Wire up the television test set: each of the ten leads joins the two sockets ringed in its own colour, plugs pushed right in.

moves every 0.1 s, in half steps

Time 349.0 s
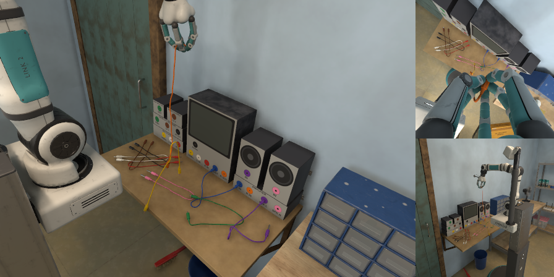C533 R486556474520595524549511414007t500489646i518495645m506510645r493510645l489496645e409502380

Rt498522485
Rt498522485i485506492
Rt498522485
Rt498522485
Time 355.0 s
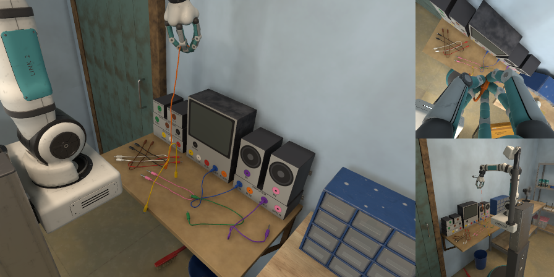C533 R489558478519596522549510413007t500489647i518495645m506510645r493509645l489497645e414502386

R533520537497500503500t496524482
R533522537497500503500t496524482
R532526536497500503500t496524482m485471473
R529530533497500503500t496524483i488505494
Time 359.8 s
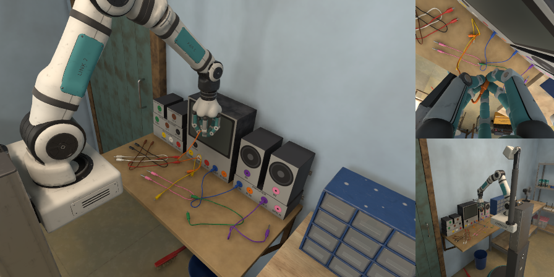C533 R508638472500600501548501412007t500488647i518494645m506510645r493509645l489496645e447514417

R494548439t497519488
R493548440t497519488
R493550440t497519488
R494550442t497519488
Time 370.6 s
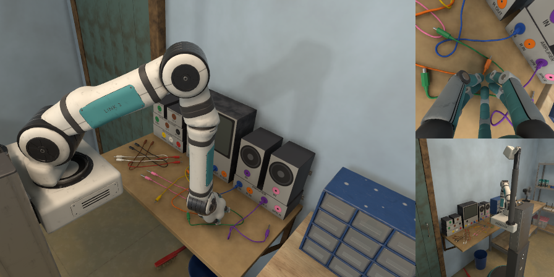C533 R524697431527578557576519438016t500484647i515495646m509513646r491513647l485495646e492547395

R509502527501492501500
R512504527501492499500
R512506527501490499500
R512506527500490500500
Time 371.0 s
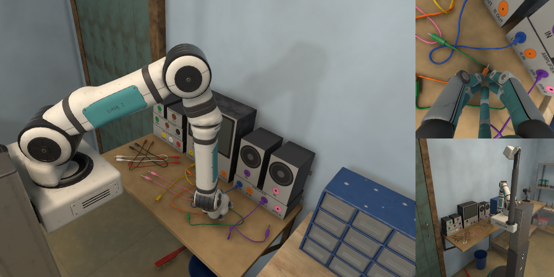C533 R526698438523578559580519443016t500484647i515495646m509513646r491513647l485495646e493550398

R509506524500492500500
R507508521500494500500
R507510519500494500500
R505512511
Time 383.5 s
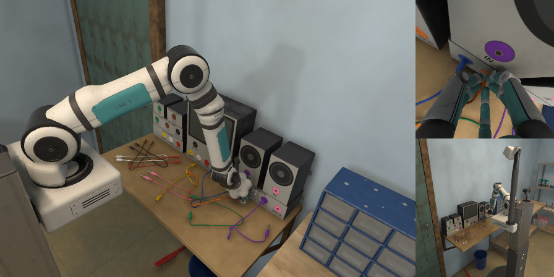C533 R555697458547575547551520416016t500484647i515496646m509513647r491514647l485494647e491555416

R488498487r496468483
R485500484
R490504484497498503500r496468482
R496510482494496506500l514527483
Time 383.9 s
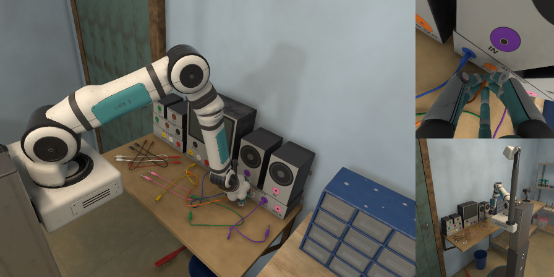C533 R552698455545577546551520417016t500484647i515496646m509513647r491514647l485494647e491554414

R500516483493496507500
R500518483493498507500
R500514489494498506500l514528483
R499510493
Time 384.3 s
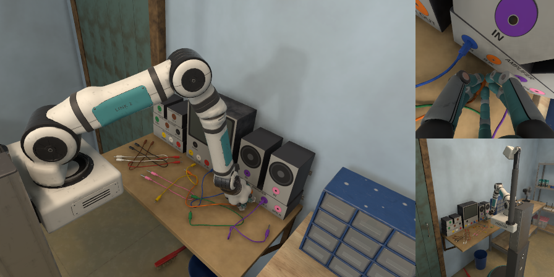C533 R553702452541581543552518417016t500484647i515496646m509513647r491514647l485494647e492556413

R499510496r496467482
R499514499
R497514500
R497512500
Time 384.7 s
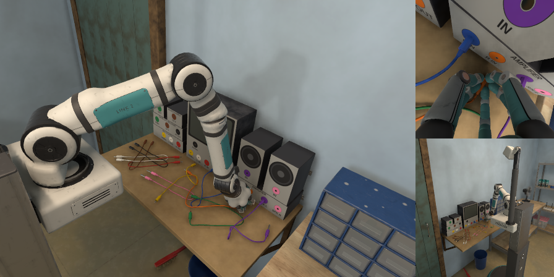C533 R553705452541581543552518417016t500484647i515496646m509513647r491514647l485494646e493559413

R499506499
Rr495467482l514529483
Rt500502500i499500500m499498500r497480492l507517493
Rt500505500i496501500m497496500r501490498l501506499
Rt500505500m497496500r502494500l499503500
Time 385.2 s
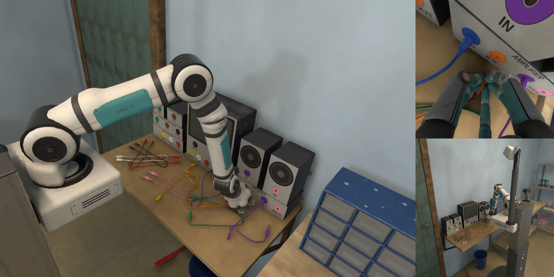C533 R553705452541581543552518417013t500486647i514496647m508512647r493513647l486493646e493559413

Rt500505500i495501500m497495500l499502500
Rt500506500i495501500m497495500r502493499
Rt500506499i494502499m496494500r503492498
Rt500505499i493502501m495493501r503491500l499504500
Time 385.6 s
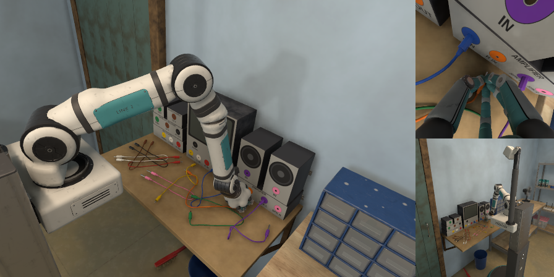C533 R553705452541581543552518417007t500490648i511497648m507509649r494513649l485491646e493559413

Rt500502498i491503501r504490500
R499502501t500509495i489503493m492489491r505487492l507506496
hold
Ri489504490m491489491r504488490l508506496
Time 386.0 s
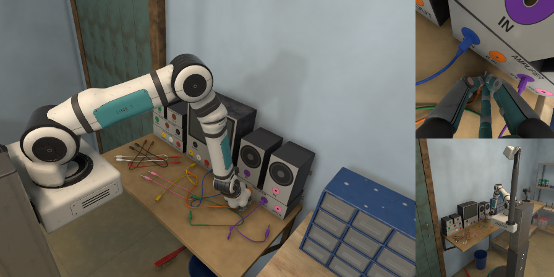C533 R553705452541581543552518417004t500492647i510496649m506507650r496512650l486491646e494559413

R497500500t500502498i495502494m495495495r501493494l503504498
R499498499t500490499i506498497m503506497r494502497l495502499
R499496499t500480501i513496498m509514498r490508498l490500500
Rt500484500i513496499m509513498r489509499l489500501
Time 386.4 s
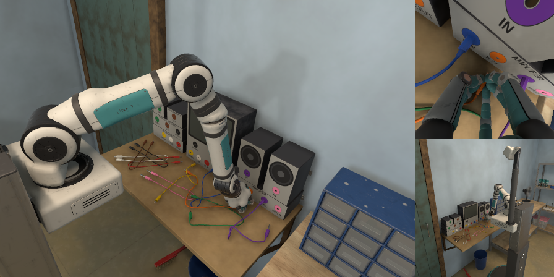C533 R553705452541581543552518417016t500483647i515495646m508511647r493515646l483492645e493559414

R499494499i510497501m507510500r490508500l490500502
R499494499r492506500l492500501
R499494499t500499500l493500501
R497492497r496503501
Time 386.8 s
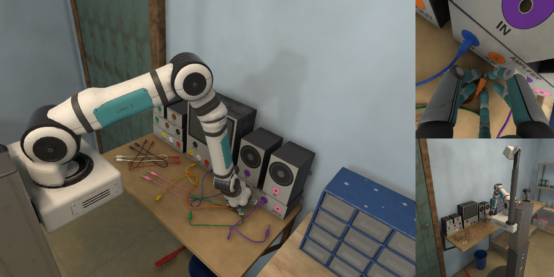C533 R553704452541581543552518417037t500474646i524492647m515521647r483522646l474492646e493558413

R497484497
R497476497t500502500i498501500m499499500r500501501l500500501
R489468488501500499500t500505500i495502500m497496500r503497500l506501500
R476464475504500496500t500506500m497495500r506494500l509502500
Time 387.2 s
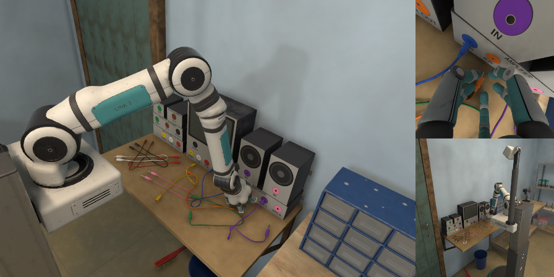C533 R552700451541580543552518417036t500476647i523493647m514520647r482524647l472492647e492554412

R464476463509500492500t500505500i495502500m497496500r507492500l512503500
R460492455510500490500t500505500i495501500m497496500r507491500l506501500
R464500457509500492500t500505500i495501500m497496500r503496500l506502499
R470500465507500493500t500502500i498500500m499498500r502497500l502501499
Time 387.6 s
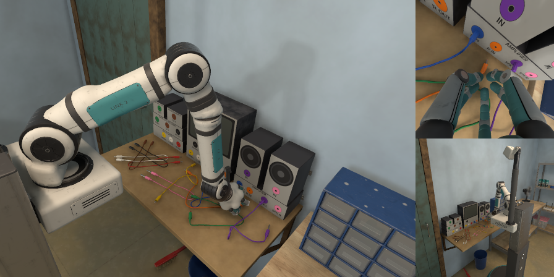C533 R544697442546575548553520418020t500483647i517494647m511515647r489515647l482494647e492551406

R481500480t500506498i491503496m495493496r505493496l510503496
Rt500501500i499501500m499499500r501498500l502500500
Rr501499500
Rt500498501
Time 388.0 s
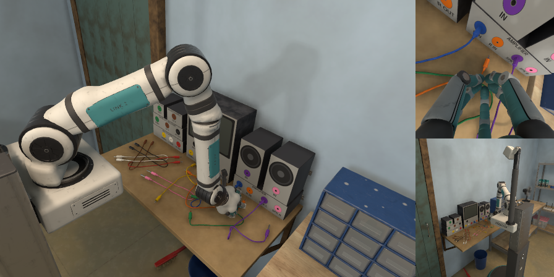C533 R542697440547573549554521418014t500485646i514496646m509512646r491512646l486495646e492551404

hold
hold
hold
R505500509500496500500
R512500516499494501500
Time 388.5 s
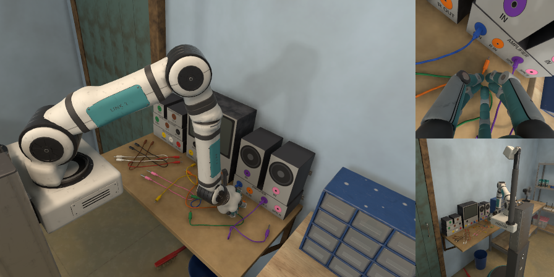C533 R543697441546573550555521419015t500484647i515496647m509513647r491512646l485495647e492552404

R517500520497492503500
R518502522497490503500
R518504522499490501500
R518504522497492503500
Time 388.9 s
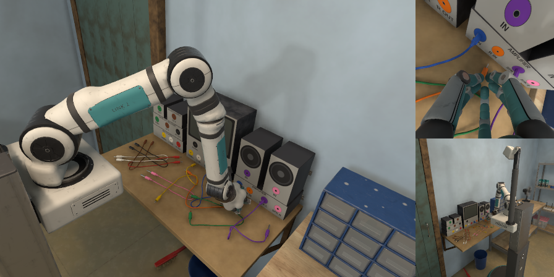C533 R547698446541575552560520423015t500484647i515496647m509513647r491512646l485495647e493553406

R517506523497492503500
R517506523499492501500
R515508519499492501500
R511510514499494501500
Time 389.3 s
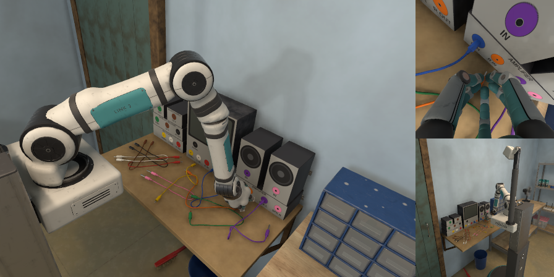C533 R551700451536577553565520426015t500484647i515496647m509513647r491512646l485495647e494556408

R505512509499496501500
R503512503
R500514500
R499514499
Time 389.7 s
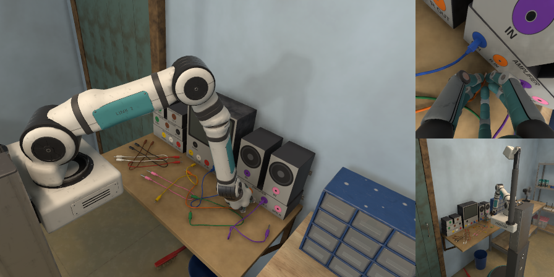C533 R552704452535577553565520427015t500484647i515496647m509513647r492513646l486494646e495559409

R500514500l499501500
R500516500r498499501
R497514500r497499501l499503500
R497512500r495499502l497504501
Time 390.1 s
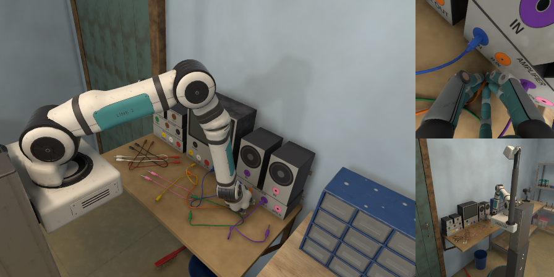C533 R552706452536577553565520427014t500484647i515496647m510513647r496513645l488492645e496562409

Rr493500502
hold
Rr492500502l495505502
Rr491500503l495506503
Rr490500503l494507503
R497508500
R497510500r489499503l494508502
R497512500l493508502
Rr488498503l492509502
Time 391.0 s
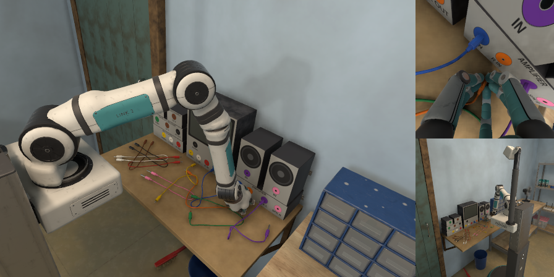C533 R552706452536577553565520427015t500484647i515496647m510513647r495514646l487492646e496562410

Rr487498503
Rr486498503l491510502
hold
Rr485498503l490511503
Rr484498503
R497506500l490512503
R497498500r483497502l489513502
R496490499r483496502l490513502
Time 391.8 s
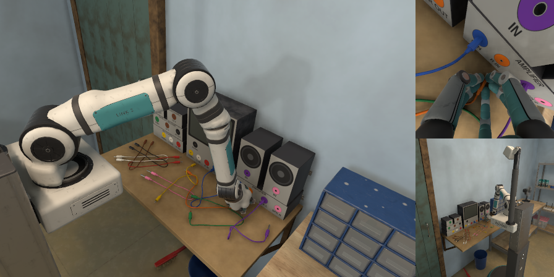C533 R552705452536577553565520427018t500484647i515496647m510513647r490516648l482494648e495561410

R494482497r485495501l492513501
R492472497501508499500r488493500l496512499
R491462503503516497500r493491498l501510497
R495466515504520496500r497488497l505511496
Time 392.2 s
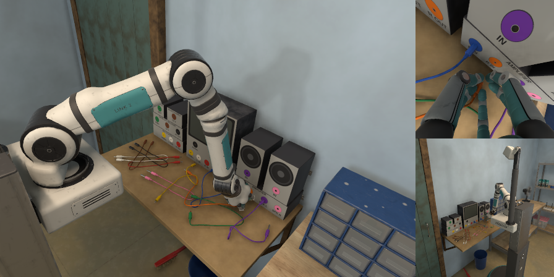C533 R551698453541576551559520422024t500484647i515496647m510513647r480519651l473497651e493556410

R502478523504520496500r500486495l508511495
R507490519503512497500r502485494l510511494
R507496510r503484493l512511493
R503498503r505484493l514510492
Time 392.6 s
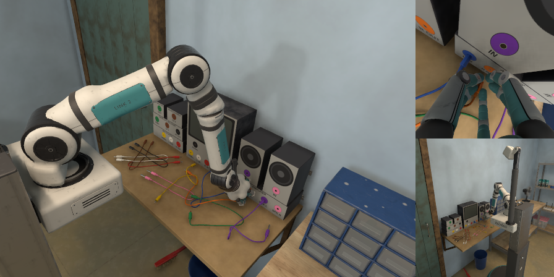C533 R553697456546574549554521418022t500484647i515496647m510513647r483517650l476496650e491554414

Rr505484493l515510492
Rr506484492l515509492
Rr505484492l514510492
Rl513511492
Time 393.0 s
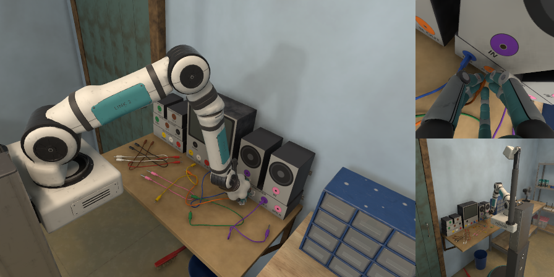C533 R553697456545574549554521418017t500484647i515496647m510513647r491514647l484493647e491554414

Rr502485493
Rr500485493
Rr499484493l509513493
Rl508513493
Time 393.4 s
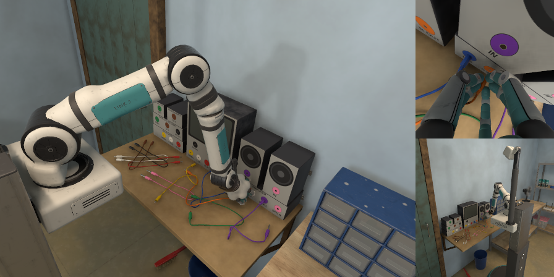C533 R553697456545574549554521418016t500484647i515496647m510513647r493514646l486493646e491554414

Rl508514493
R500500500500502500500r498484494
R501500501500504500500
R504498504500506500500r497484494l507515494
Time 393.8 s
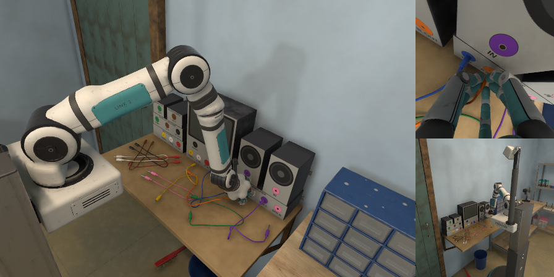C533 R553697457546574548552521417016t500484647i515496647m510513647r493514646l486493646e491555415

R506498506499506501500r497483494
R506498506
R504498504r496483493l507516493
R503498503
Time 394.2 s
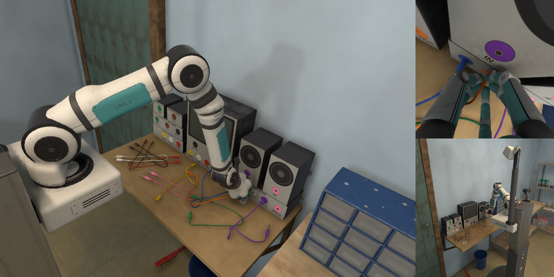C533 R555697458547575546550520416016t500484647i515496647m510513647r492514647l486493647e491555416

R503498503r496483493
R503498503l507517493
R503498503501500499500r496482493
hold
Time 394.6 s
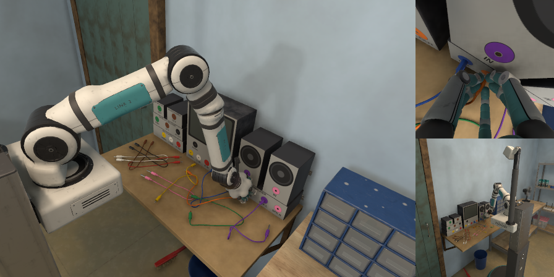C533 R555697458547575547551521416017t500484647i515496647m510513647r491514647l484494647e491555416

Rr497481492l508517492
hold
hold
R499498499
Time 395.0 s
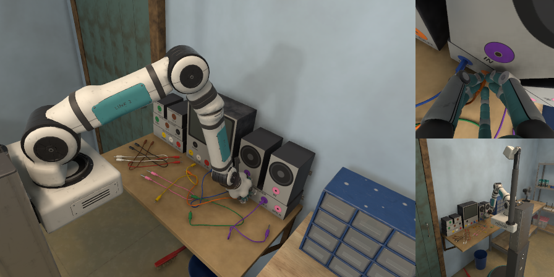C533 R555697458547575547551521416017t500484647i515496647m510513647r490514647l484494647e491555416

R494498494r498480492l509517492
R492498491r497480491l510518491
R490498490
R493498493
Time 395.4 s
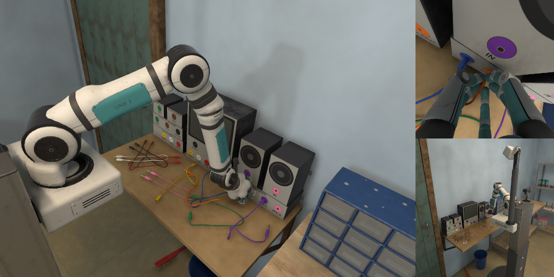C533 R553697457547575547551521416017t500484647i515496647m510513647r491514647l484494647e491554415

Rr497480491
hold
R499498499r497479491
Rl511519491
Rr497479490l511519490
hold
